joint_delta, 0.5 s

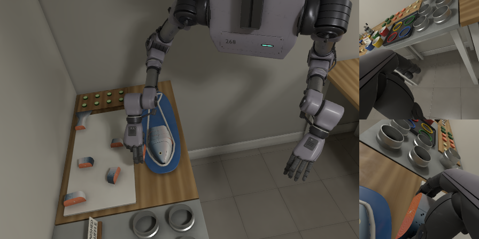R joints -36 38 117 32 -40 -3, 305 -382 100, 0 -1 -100, 95 32 0, 79, tips 15 1 125, 25 93 126, 5 96 126, -12 42 56, -28 39 51. L joints -45 5 139 19 -60 -26, 219 235 149, 0 0 -100, -90 44 0, 96, tips 15 12 123, 26 -105 124, 5 -106 125, -16 -106 122, -40 -102 103. Torso joints 710. Base. Camera 972 129 1027, -66 -31 -68, -36 93 -8

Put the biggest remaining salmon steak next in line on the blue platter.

R365702543892568012485t501517500i499491501m500493500r500499500l500500501 L500499500499500500500 B500500500
